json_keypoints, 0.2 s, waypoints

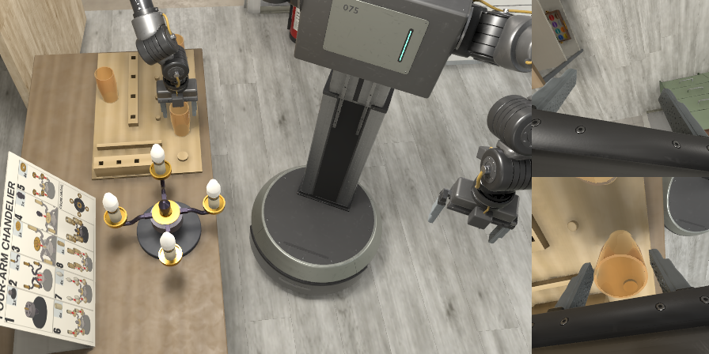R 219 -474 98, 0 0 -100, -46 89 0, 74. L 506 290 444, 0 0 -100, 0 100 0, 110. Base. Camera 1109 33 1369, -52 -13 -85, -34 94 6
{"right": {"points": [219.8, -473.6, 218.2, 240.8, -515.4, 98.2, 198.1, -432.1, 98.2]}, "left": {"points": [506.4, 290.4, 564.2, 506.3, 355.5, 444.2, 506.4, 225.5, 444.2]}, "base": [0.0, 0.0, 0.000]}

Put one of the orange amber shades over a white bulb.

{"right": {"points": [220.0, -473.2, 219.1, 236.2, -504.6, 99.1, 203.9, -441.8, 99.1]}, "left": {"points": [506.3, 290.6, 564.4, 506.4, 355.6, 444.4, 506.4, 225.6, 444.4]}, "base": [0.2, -0.2, 0.001]}
